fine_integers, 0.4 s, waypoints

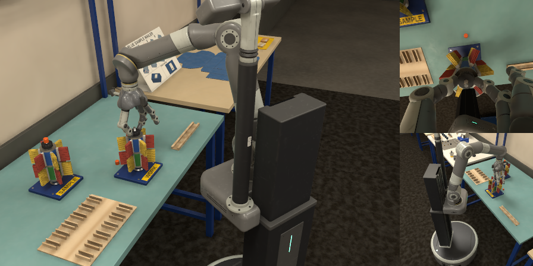R 446 271 207, 0 0 -100, 37 -93 0, 31, tips 0 -28 175, 30 96 176, 0 25 177, -30 99 175. Base. Camera -800 831 986, 70 -49 -51, -58 -82 -1
44577,27125,20651,30795,5986,36,3062,0,-2843,17504,3034,9580,17616,0,2549,17739,-3034,9929,17491,0,0,0

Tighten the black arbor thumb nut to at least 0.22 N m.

44534,27056,20650,30630,6771,32,1589,0,-715,16702,3034,9570,17624,0,-843,16240,-3034,9909,17503,5,-1,0
